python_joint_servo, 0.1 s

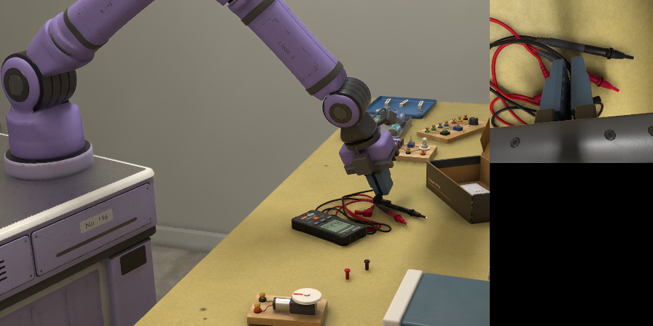R joints 84 50 16 92 4 21 -89, 483 -759 55, 30 -24 -92, 13 -95 28, 5. Camera -818 -1468 613, 74 59 -32, 61 -79 -5
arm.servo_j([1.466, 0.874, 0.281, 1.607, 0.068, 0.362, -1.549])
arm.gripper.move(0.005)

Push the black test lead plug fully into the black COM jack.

arm.servo_j([1.467, 0.862, 0.279, 1.628, 0.071, 0.352, -1.542])
arm.gripper.move(0.000)
